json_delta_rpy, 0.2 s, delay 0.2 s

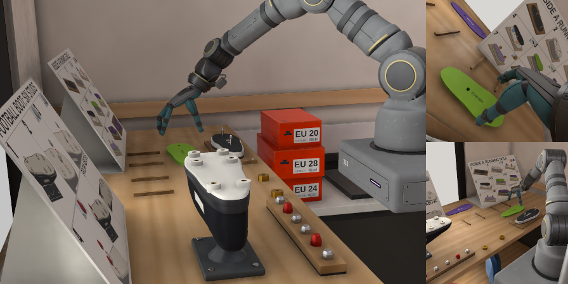R 511 -319 66, 0 0 -100, 100 0 0, 81, tips 13 -10 103, 18 89 104, 3 90 105. Base. Camera 667 1180 396, -15 -96 -23, -99 16 -3

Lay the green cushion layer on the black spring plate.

{"arm": {"position": {"x": 0.8, "y": 0.3, "z": -15.2}}}
